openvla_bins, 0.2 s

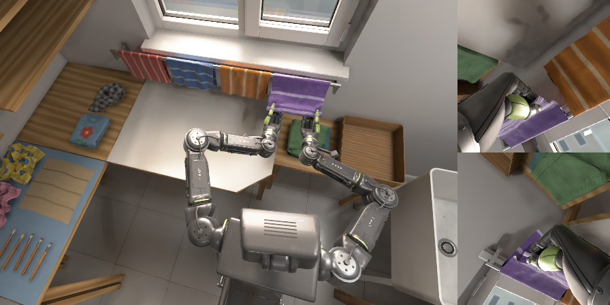R 394 -174 1012, 20 -98 -3, 15 0 99, 0, tips 15 41 125, 20 53 126, 4 47 126, -12 47 122, -28 49 109. L 202 -210 1042, 21 -98 -2, -16 -1 -99, 0, tips 14 -39 125, 20 -52 126, 4 -51 126, -12 -47 121, -27 -49 109. Base. Camera 1887, -7 -39 -92

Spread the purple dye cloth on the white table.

126 128 121 125 128 128 1 128 128 128 128 128 128 128 128 128 128 128 128 128 128 128 127 129 122 126 127 129 0 128 128 128 128 128 128 128 128 128 128 128 128 128 128 128 128 128 128
